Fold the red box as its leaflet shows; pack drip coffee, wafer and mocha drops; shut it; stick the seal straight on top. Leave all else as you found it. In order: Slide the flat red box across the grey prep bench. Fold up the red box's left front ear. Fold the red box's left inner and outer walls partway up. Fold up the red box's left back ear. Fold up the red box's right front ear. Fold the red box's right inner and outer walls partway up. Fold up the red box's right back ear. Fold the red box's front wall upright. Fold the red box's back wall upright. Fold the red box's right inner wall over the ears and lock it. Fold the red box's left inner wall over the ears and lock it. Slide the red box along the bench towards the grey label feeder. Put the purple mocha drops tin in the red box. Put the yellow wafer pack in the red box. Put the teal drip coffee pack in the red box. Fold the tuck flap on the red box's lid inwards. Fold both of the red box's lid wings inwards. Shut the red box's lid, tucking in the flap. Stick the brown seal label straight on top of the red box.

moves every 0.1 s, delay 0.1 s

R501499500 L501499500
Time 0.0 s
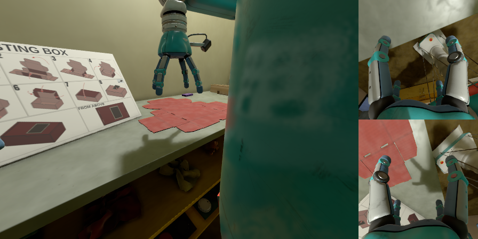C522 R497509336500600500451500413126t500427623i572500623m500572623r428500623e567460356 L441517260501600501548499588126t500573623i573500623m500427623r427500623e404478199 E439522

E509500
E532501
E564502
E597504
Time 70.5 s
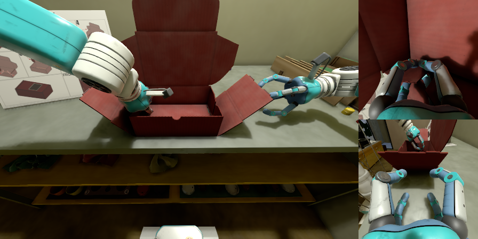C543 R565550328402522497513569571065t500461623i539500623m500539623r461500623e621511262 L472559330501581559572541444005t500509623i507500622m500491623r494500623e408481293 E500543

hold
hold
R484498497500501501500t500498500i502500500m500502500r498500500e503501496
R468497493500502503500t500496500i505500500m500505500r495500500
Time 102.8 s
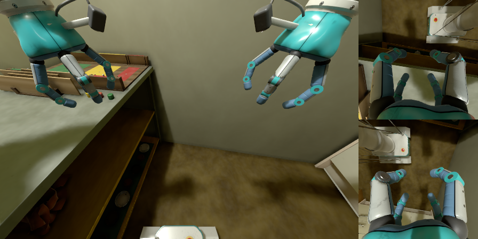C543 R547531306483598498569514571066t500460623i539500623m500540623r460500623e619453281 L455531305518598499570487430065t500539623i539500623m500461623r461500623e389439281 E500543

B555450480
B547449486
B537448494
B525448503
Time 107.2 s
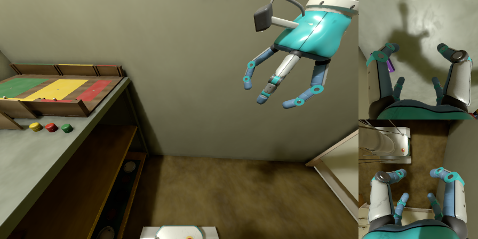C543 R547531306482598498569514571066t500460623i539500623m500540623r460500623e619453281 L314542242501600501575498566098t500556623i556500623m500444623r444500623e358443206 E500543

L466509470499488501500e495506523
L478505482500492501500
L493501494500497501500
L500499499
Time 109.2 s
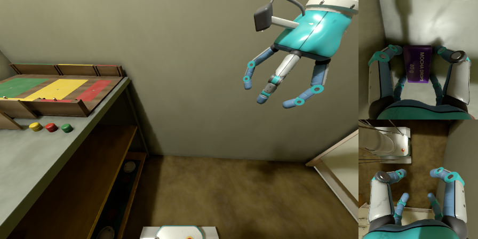C543 R547531306482598498569514571066t500460623i539500623m500540623r460500623e619453281 L285563237495600500567503574082t500549623i547500623m500453623r452500623e354480228 E500543

L500499500t500491500i488500500m500512500r512500500
Lt500489500i488500500m500512500r512500500
Lt500499500i497500499m500503499r503500499
Lt500496499i492500498m500508498r509500498
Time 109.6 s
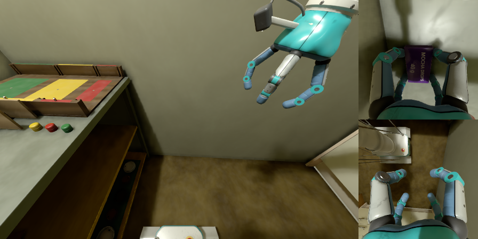C543 R547531306482598498569514571066t500460623i539500623m500540623r460500623e619453281 L285563237495600500567503574071t500543623i541500624m500458624r457500624e354480228 E500543

Lt500492498i487500496m500514496r514500497
Lt500490498i486500497m500515497r515500497
Lt500491499
Lm500513498
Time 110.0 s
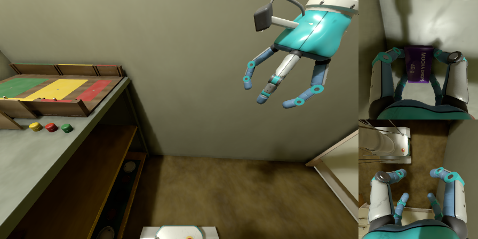C543 R547531306482598498569514571066t500460623i539500623m500540623r460500623e619453281 L286563237495600500567503574070t500543623i540500623m500459623r458500623e354480228 E500543

hold
hold
L505486500
L510473500500501500500
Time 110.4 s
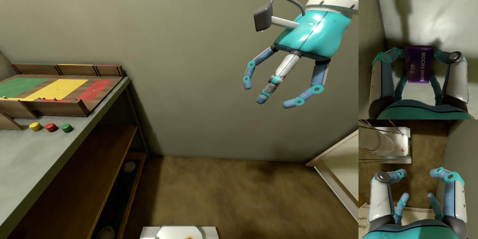C543 R547531306483598498569514571066t500460623i539500623m500540623r460500623e620453281 L286561237495600500567503574070t500543623i540500623m500459623r458500623e354475228 E500543

L515466501500502500500
L525472508500507500500
L536477517500512499500
L544481523499516499500
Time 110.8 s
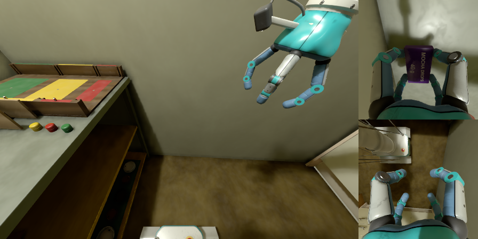C543 R547531306483598498569514571066t500460623i539500623m500540623r460500623e619453281 L297549242495600501574503567070t500543623i540500623m500459623r458500623e354452222 E500543

L546483525499518499500
L546483526500518499500
L546483526500518499500
L546483526499518499500
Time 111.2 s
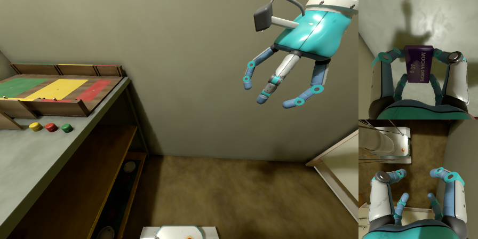C543 R547531306483598498569514571066t500460623i539500623m500540623r460500623e619453281 L316542253496600502589503545070t500543623i540500623m500459623r458500623e357442212 E500543

L546483526499518499500
L545483525499518499500
L545483525499517499500e501498495
L545484526500517499500e500501498
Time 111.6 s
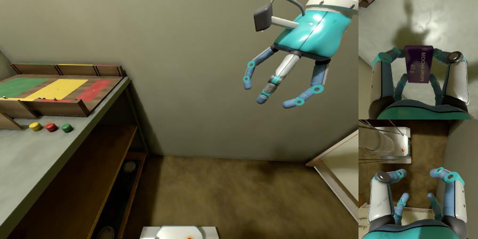C543 R547531306483598498569514571066t500460623i539500623m500540623r460500623e619453281 L336535265497600501598503520070t500543623i540500623m500459623r458500623e359439209 E500543

L545484526500518499500
L546488525499518500500
L546491527499517500500
L545495527500516499500
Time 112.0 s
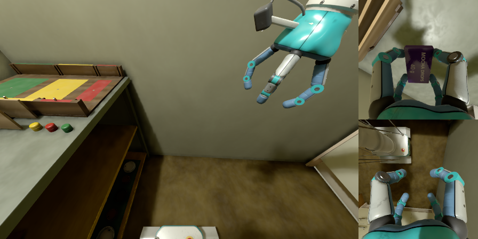C543 R547531306482598498569514571066t500460623i539500623m500540623r460500623e619453281 L356529276497600501600503493070t500543623i540500623m500459623r458500623e358440213 E500543

L544498526500516499500
L545500526500517499500m499513498
L546501526499517499500m499513498
L545501527499517499500m499513498
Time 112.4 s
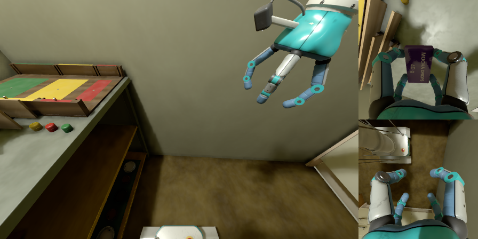C543 R547531306482598498569514571066t500460623i539500623m500540623r460500623e619453281 L376530288498600501595502469070t500543623i540500623m500459623r458500623e356445225 E500543

L545501527500517499500m499513498e503512541
L545500526500517499500m499513498
R500499499 L544500526500517500500m498513498
L544501526500516500500m498513498
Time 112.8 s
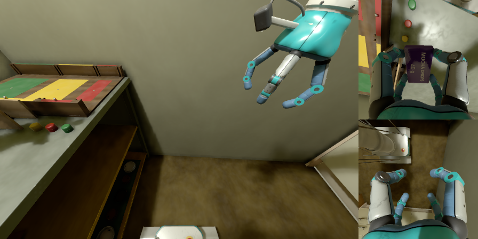C543 R547531306482598498569514571066t500460623i539500623m500540623r460500623e619453281 L395531300499600501584501445070t500543623i540500623m500459623r458500623e358451243 E500543

L545500526500516500500m498513498
L545500526500517499500m498513498
L543500525500516499500m498513498
L528500515500510500500m498513498
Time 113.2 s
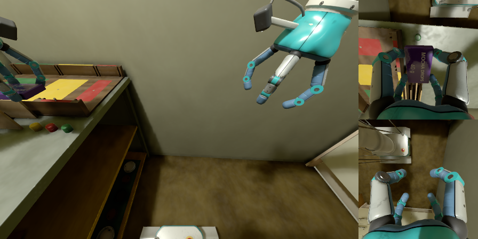C543 R547531306482598498569514571066t500460623i539500623m500540623r460500623e619453281 L415531311500600500568500427070t500543623i540500623m500459623r458500623e366457262 E500543

L510499505m498513498
Lm498513498
L499498498m498513498
Lm498513498
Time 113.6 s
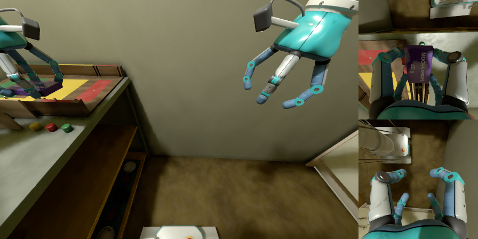C543 R547531306483598498569514571066t500460623i539500623m500540623r460500623e619453281 L417531313500600500566501424070t500543623i540500623m500459623r458500623e368457264 E500543

Lm498513498
Lm498513498
L501498499m498513498
Lm498513498
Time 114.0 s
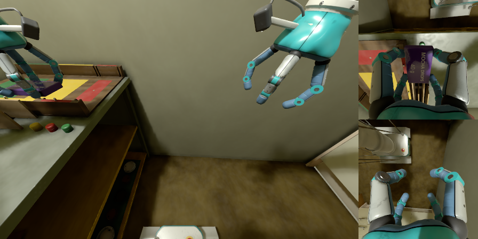C543 R547531306482598498569514571066t500460623i539500623m500540623r460500623e619453281 L418531313500600500566500425070t500543623i540500623m500459623r458500623e368457264 E500543

Lm498513498
Lm498513498
Lm498513498
Lm498513498 B499500500
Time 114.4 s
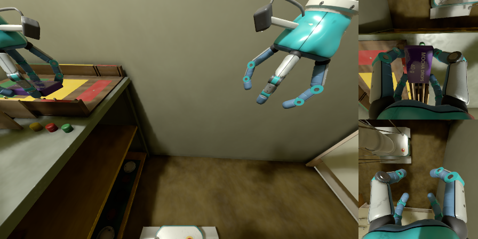C543 R547531306482598498569514571066t500460623i539500623m500540623r460500623e619453281 L418531313500600500566500425070t500543623i540500623m500459623r458500623e368457264 E500543

L500499499m498513498 B496500500
Lm498513498 B492500499
Lm498513498 B488500498
Lm498513498 B484500496
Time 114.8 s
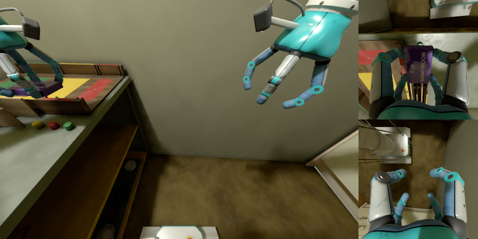C543 R547531306482598498569514571066t500460623i539500623m500540623r460500623e619453281 L418532313500600500566500425070t500543623i540500623m500459623r458500623e368457264 E500543

Lm498513498 B480500495
Lm498513498 B475500494
Lm498513498 B471500493
Lm497513498 B467501492
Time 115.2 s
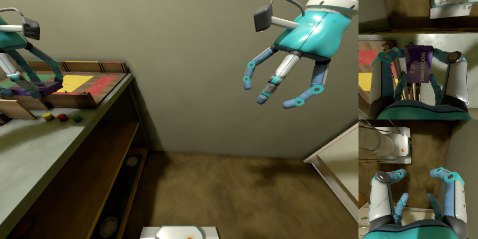C543 R547531306482598498569514571066t500460623i539500623m500540623r460500623e619453281 L418532313500600500566500425070t500543623i540500623m500459623r458500623e367457264 E500543

Lm497513498 B463501492
Lm497513498r515500498 B459501491
Li488500498m497513498 B455501491
Lm497513498 B452501490
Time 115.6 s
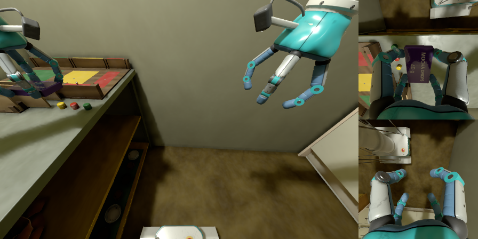C543 R547531306482598498569514571066t500460623i539500623m500540623r460500623e619453281 L418532313500600500566500425070t500543623i540500623m500459623r458500623e368457264 E500543

Lm497513498 B449502491
Lm497513497 B446502491
Lm497513497 B442501492
Lm497513497 B439501493
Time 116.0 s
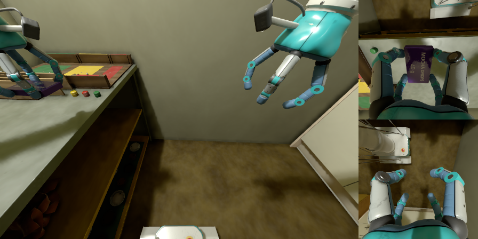C543 R547531306482598498569514571066t500460623i539500623m500540623r460500623e619453281 L418532313500600500566500425070t500543623i540500623m500459623r458500623e367457264 E500543

Lm497513498 B437502493
Lm497513498 B435502493
Lm497513498 B433501494
Lm497513498 B431501495
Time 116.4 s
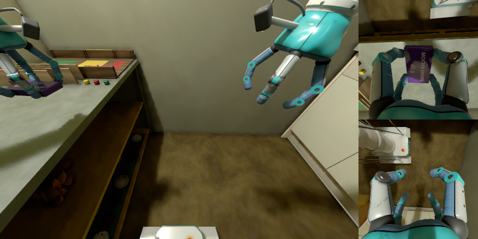C543 R547531306482598498569514571066t500460623i539500623m500540623r460500623e619453281 L418532313500600500566500425070t500543623i540500623m500459623r458500623e367457264 E500543

Lm497513498 B430501495
Lm497513498 B428501495
Lm497513498 B427501495
Lm497513498 B426501495
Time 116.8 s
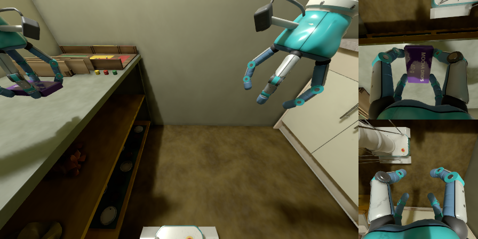C543 R547531306482598498569514571066t500460623i539500623m500540623r460500623e619453281 L418532313500600500566500425070t500543623i540500623m500459623r458500623e367457264 E500543

Lm497513498 B425500495
Lm497513498 B424500495
Lm497513498 B424500494
Lm497513498 B425500494
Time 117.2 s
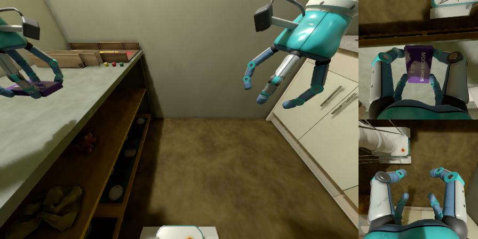C543 R547531306482598498569514571066t500460623i539500623m500540623r460500623e619453281 L418531313500600500566500425070t500543623i540500623m500459623r458500623e367457264 E500543

Lm497513498r515500497 B425500494
Lm497513498 B426500494
Lm497513498 B427500494
Lm497513498 B428501493
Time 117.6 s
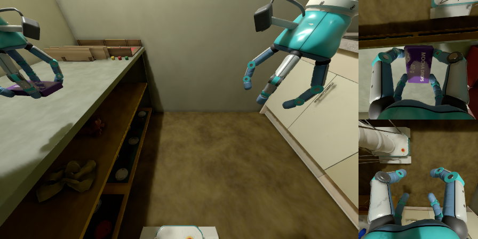C543 R547531306482598498569514571066t500460623i539500623m500540623r460500623e619453281 L418531313500600500566500425070t500543623i540500623m500459623r458500623e367457264 E500543

Lm497513498 B429501493
Lm497513498 B430500494
Lm497513498 B432500494
Lm497513498 B435501493
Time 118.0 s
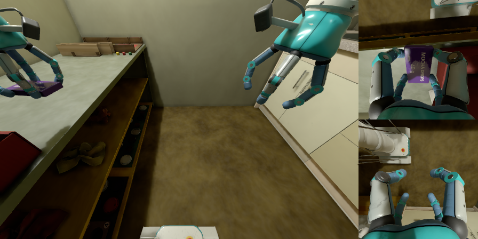C543 R547531306482598498569514571066t500460623i539500623m500540623r460500623e619453281 L418531313500600501566501425070t500543623i540500623m500459623r458500623e368457265 E500543

Lm497513498 B437501493
Lm497513498 B439500495
Lm497513498 B442500495
Lm497513498 B446500494
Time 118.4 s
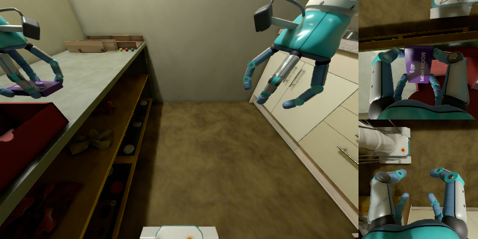C543 R547531306482598498569514571066t500460623i539500623m500540623r460500623e619453281 L418531313500600501566501425070t500543623i540500623m500459623r458500623e368458265 E500543

Lm497513498 B449500494
Lm497513498 B452500494
Lm497513498 B455500494
Lm497513498 B458500494
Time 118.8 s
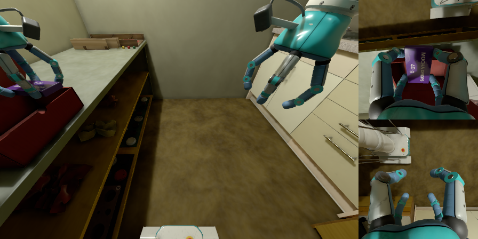C543 R547531306482598498569514571066t500460623i539500623m500540623r460500623e619453281 L418531313500600500566501425070t500543623i540500623m500459623r458500623e368457264 E500543

Lm497513498 B462500494
Lm497513498 B466500494
Lm497513498 B470500494
Lm497513498 B475500495
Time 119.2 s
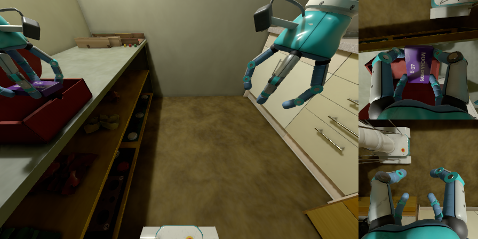C543 R547531306482598498569514571066t500460623i539500623m500540623r460500623e619453281 L418531313500600500566500425070t500543623i540500623m500459623r458500623e368457264 E500543

Lm497513498 B479500495
Lm497513498 B483500495
Lm497513498 B487500496
Lm497513498 B491500497
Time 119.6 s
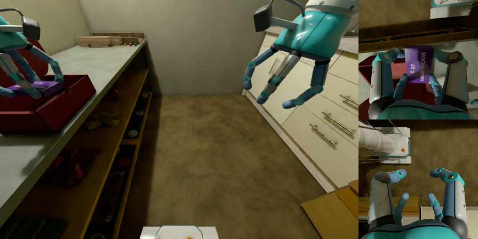C543 R547531306482598498569514571066t500460623i539500623m500540623r460500623e619453281 L418531313500600500566500425070t500543623i540500623m500459623r458500623e368457264 E500543

Lm497513498
Lm497513498
Lt500491498m497513498
Lm497513498
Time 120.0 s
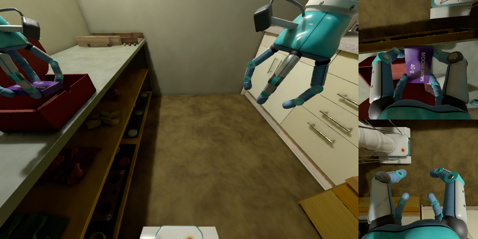C543 R547531306482598498569514571066t500460623i539500623m500540623r460500623e619453281 L418532313500600500566500425070t500543623i540500623m500459623r458500623e367457264 E500543

Lm497513498
Lm497514498
Li489500499m497514498
Lm497514498
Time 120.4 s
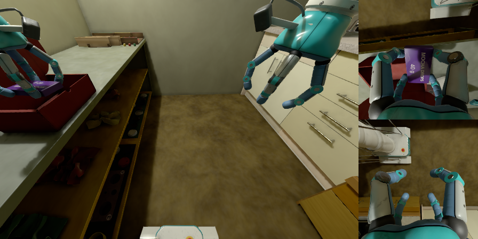C543 R547531306482598498569514571066t500460623i539500623m500540623r460500623e619453281 L418532313500600500566500425070t500543623i540500623m500459623r458500623e368457264 E500543

Lm497514498
Li488500498m497514498
L500499500m497514498
L490501512500499500500m497514498
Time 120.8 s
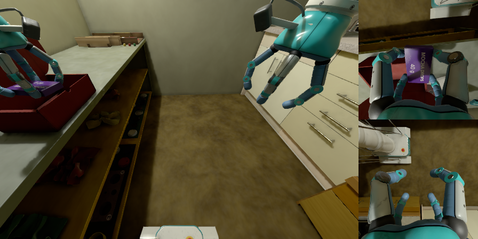C543 R547531306482598498569514571066t500460623i539500623m500540623r460500623e619453281 L418532313500600500566500425070t500542623i541500623m500459623r458500623e368457264 E500543

L476505529500497500500m497514498
L468507540500496500500m497514498
L467507542500496500500m497514497
L469506540500496500500m497514497
